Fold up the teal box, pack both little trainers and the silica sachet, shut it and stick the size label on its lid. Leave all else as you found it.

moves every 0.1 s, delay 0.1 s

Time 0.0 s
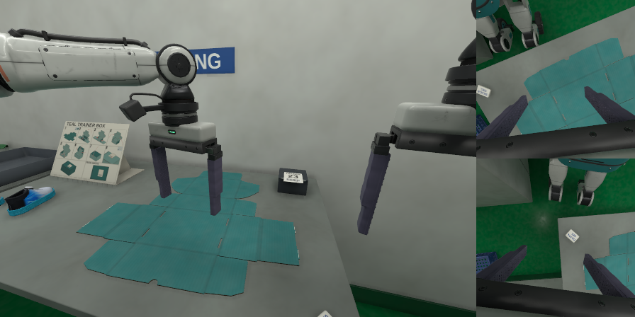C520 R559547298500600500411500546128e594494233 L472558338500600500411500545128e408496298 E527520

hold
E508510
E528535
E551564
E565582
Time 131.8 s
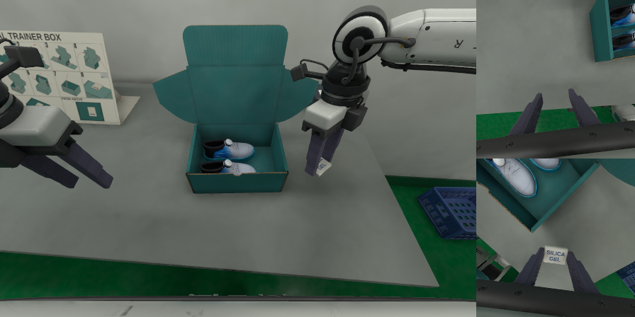C551 R543591321510599489568501573051e598516292 L426580298500600509600500500058e365529251 E500552

R463497530501465500500
R464497530501465500500e460499517
R463497530501465501500e460499514
R465497528501468501500
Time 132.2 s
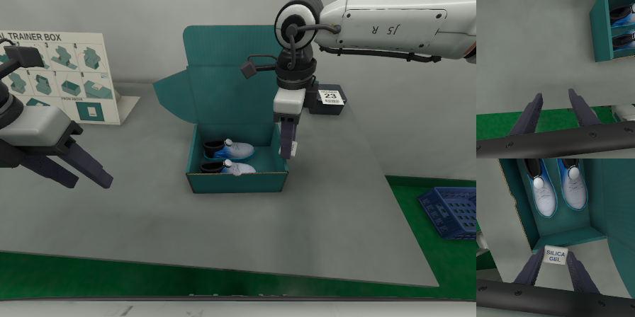C551 R528590332514599495528501596051e584516299 L426580298500600509600500500058e365529251 E500552

R478498517501480500500
R493499506
hold
R501500500500500501500
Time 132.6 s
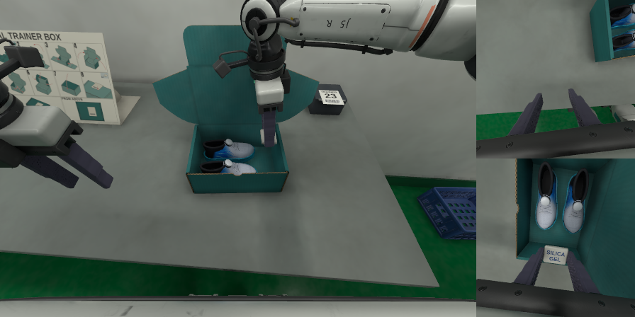C551 R518589340514599500497500600051e573517302 L426580298500600509600500500058e365529251 E500552

hold
hold
R501519500
R501537500500500499500
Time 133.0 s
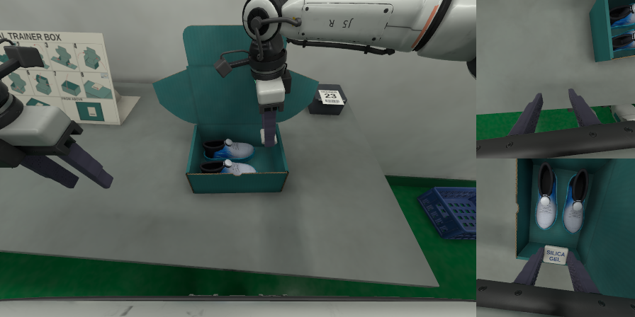C551 R518589340513599500497500600051e574517301 L426580298500600509600500500058e365529251 E500552

R501544500
R500541500
R500539500
R500536500
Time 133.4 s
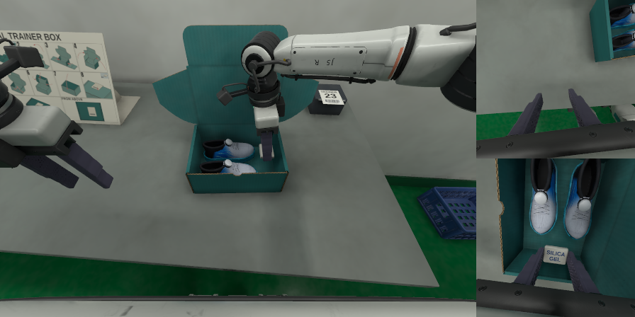C551 R519606340515599500497500600051e573525303 L426580298500600509600500500058e365529251 E500552

R500528500
R500519500500500500517
R500510500
hold
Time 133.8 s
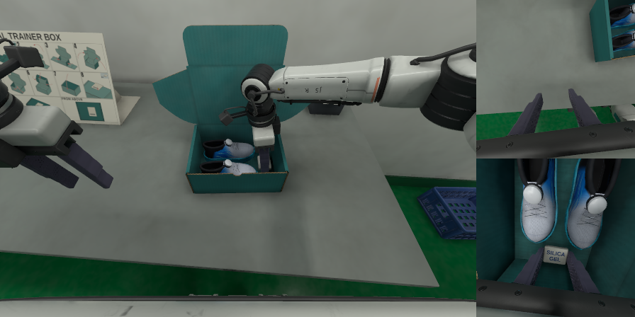C551 R519618340515599500497500600051e572532304 L426580298500600509600500500058e365529251 E500552

hold
hold
hold
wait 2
R500485500 L503492515502510500500
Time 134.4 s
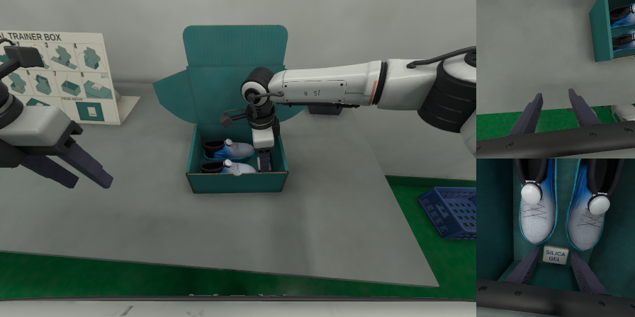C551 R518619340514599500497500600068e572533304 L426580298500600509600500500058e365529251 E500552

R500468501 L506485531504521499495
R500451501 L507483536504525499500
R501441499500500500497 L507483535503525499494
R504436499500500502500 L507482535504525499500e509493518
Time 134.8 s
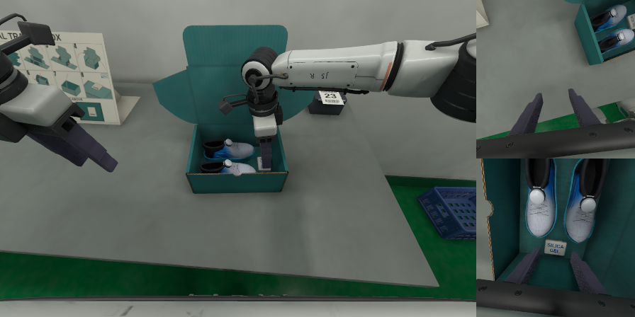C551 R518607340514599500497500600068e573526303 L428575308503599512597500476058e367528257 E500552

R508437499499500504500 L507483535504525498494e510492517
R514438498499500507500e523471486 L508483535504525498500
R519439497499501509497e529475483 L508483535504525498500
R521439497500501511500 L508482535504525497500
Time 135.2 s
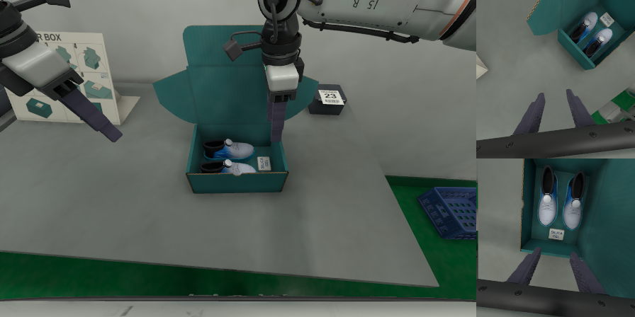C551 R523575339506600500497500600062e584511297 L431566326512598514578499438048e373524267 E500552

R521441498499501511497 L508483534503525497496
R522449503499500510500 L509485534503525497500
R524462511500500510497 L510488534503525497500
R527486525500501511500 L513492534503525497500
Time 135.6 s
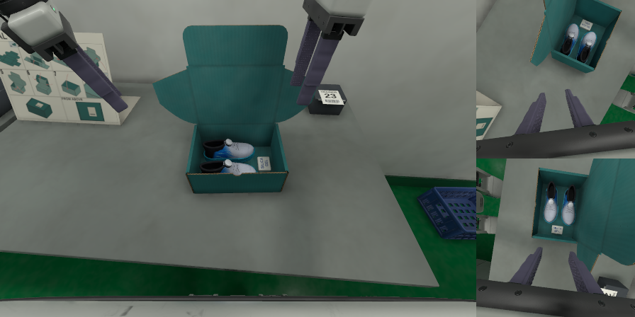C551 R531553339491600500498500600059e592506292 L434560339521597511553499415044e379523275 E500552

R530507538499501511497 L516495534503525497500
R532521546499501511500 L518497534502525497500
R530524545500501510497 L517499531502523497500
R519517528 L511500519502514498500
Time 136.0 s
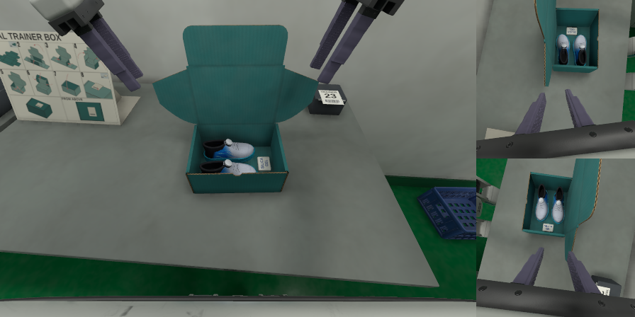C551 R544553354474597499499501600053e595512292 L441557353529596504518499402044e392521287 E500552

R506507510501500501497
hold
R499500500501500499497
hold
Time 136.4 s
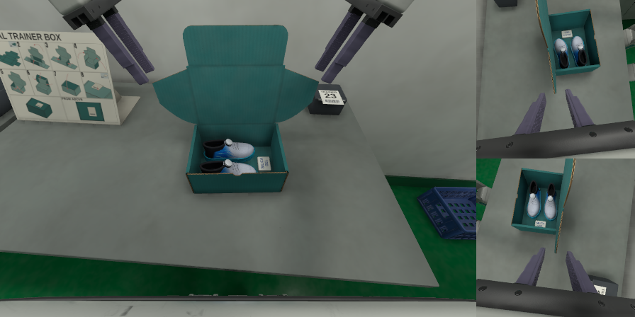C551 R549557361469595500499500600044e594515294 L444557358531595502505500400044e398521292 E500552

hold
R494515500501500500492 L506516500500500500492
R489531500501501501480 L511532501500500500480
R488538501 L512538502
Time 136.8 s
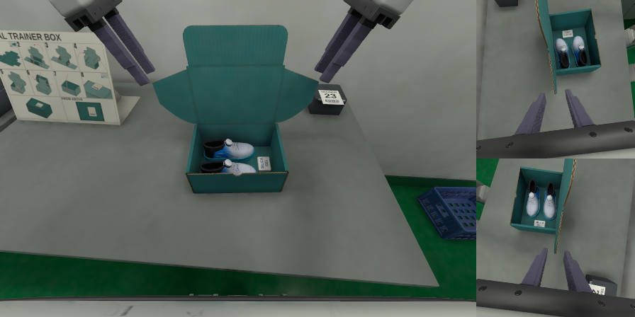C551 R548559361470595501499499600036e595516294 L445559358531595502505501400044e398522292 E500552

R489533501500500500500 L511532501500500500500
R493519500 L507519499
hold
L500500500
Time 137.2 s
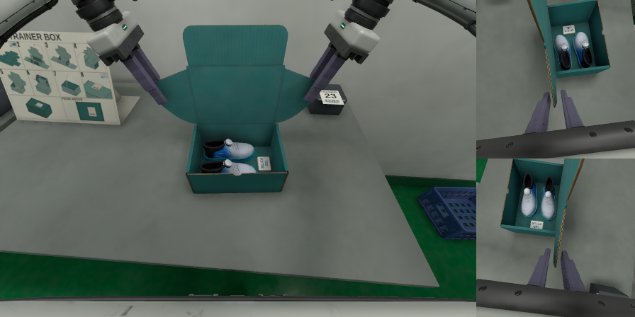C551 R544573361469595501500499600024e596522294 L449573358531595502505500400024e397528292 E500552

R500500500500500500476 L500500500500500500476
R500500500
L500500500
hold
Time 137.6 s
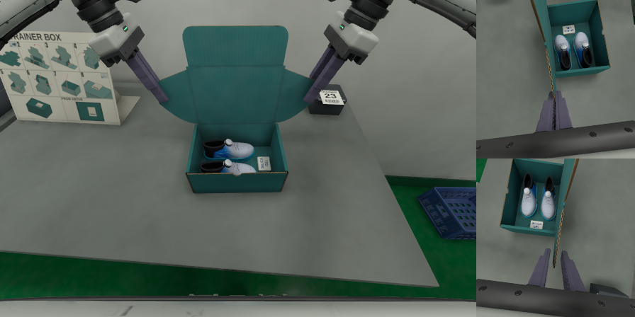C551 R544573361469595501500499600024e596522294 L449573358531595502505500400002e397529292 E500552

hold
hold
hold
hold
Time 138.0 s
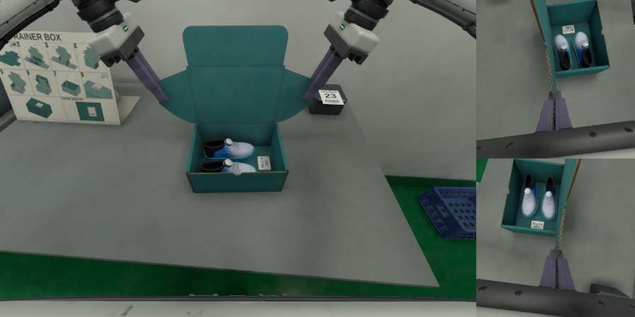C551 R544573361469595500500500600002e596522294 L449573359531595502505500400002e397529292 E500552

R499500493500512500500e514494490 L501500493500488500500
R498500486500524500500e525493483 L502500486500477500500
R497500482500527500500 L504500482500473500500
R495500483500527500500 L506500483499472500500
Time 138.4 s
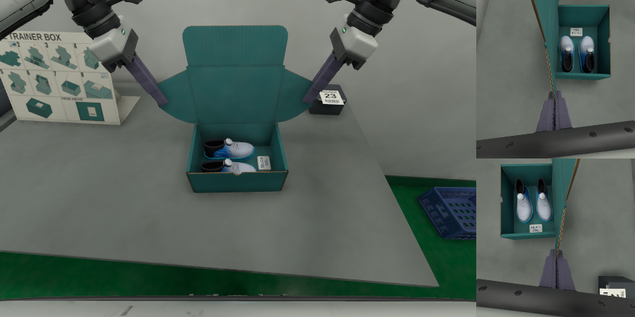C551 R543573357470595507522499598002e602521291 L450573355530595509527501404002e392529289 E500552

R494500483501528500500 L507500483500472500500
R492500483501528500500 L509500483501472500500e489493489
R490500484501528500500 L510500485500472500500
R489500486500528500500 L512500487499472500500
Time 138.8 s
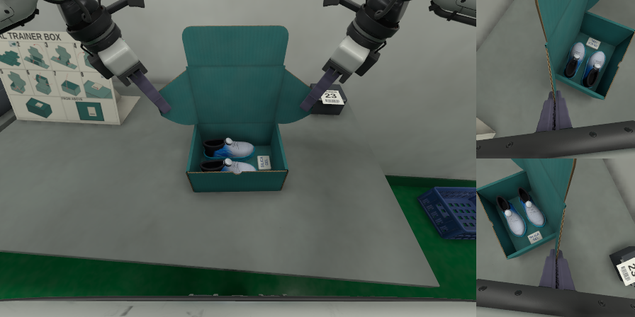C551 R540573350475595521560498580002e610518284 L453573347524595522564502423002e385528282 E500552

R488501487500528500500 L513501487500472499500
R487501488501527500500 L514501488501472499500
R486501489501528500500e488486506 L515500490500472499500
R485501491500528501500e482485510 L516500492499472499500
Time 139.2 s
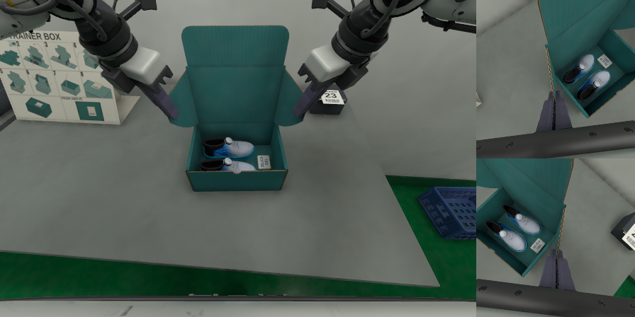C551 R534573344485594531587498549002e609515284 L459573342514594532590502456002e386525283 E500552

R484501494500528501500e478486512 L516501494500472499500
R483502494502528501500 L516502495501472499500
R484502495502527501500 L516502496502473499500
R485502497503524501500 L515502497503475498500
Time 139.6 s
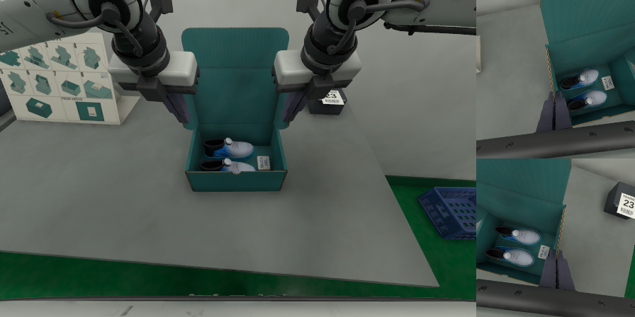C551 R527574341497593536600500509002e600509288 L467574339501593536600500496002e394522289 E500552

R492506495508515501500 L509506495508485499500
R498510491513506500500 L503510491513495500500
R501513488516502500500 L500513488516499500500
R502515489517501500500 L499515489517499500500
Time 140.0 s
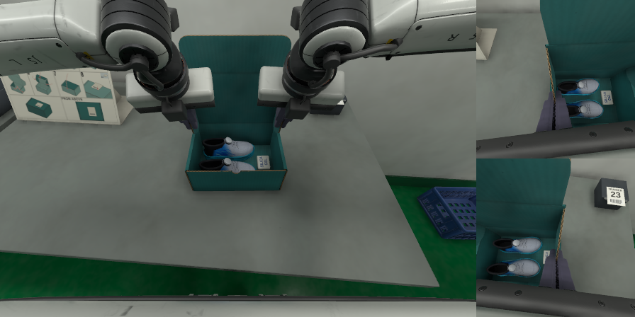C551 R524578338502585553600503492002e595508290 L470578336496585553599497513002e398522292 E500552

R502518490517501500500 L499517490517499501500
R501517492516501500500e490507509 L499516491515499500500
R500511495509501500500e491503507 L500510495509499500500
hold
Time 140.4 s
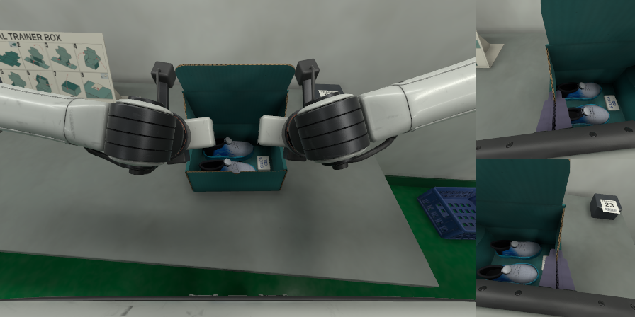C551 R524584334501571570600505494002e594510292 L470584333495571570599495512002e399527293 E500552

hold
hold
R501502500500501500522
hold
hold
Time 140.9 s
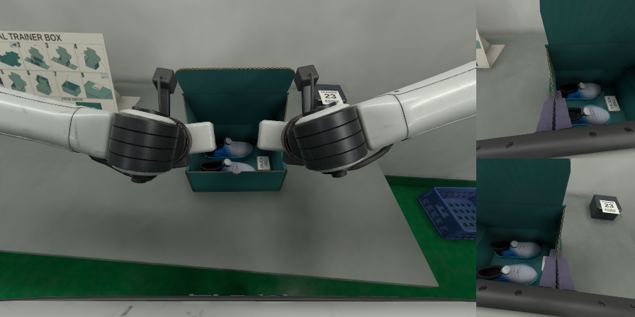C551 R524584334501571571600505493002e593510293 L470584333495570571599495512002e399527293 E500552

hold
R500496497
R500480485499500500500
R504462474497498498508
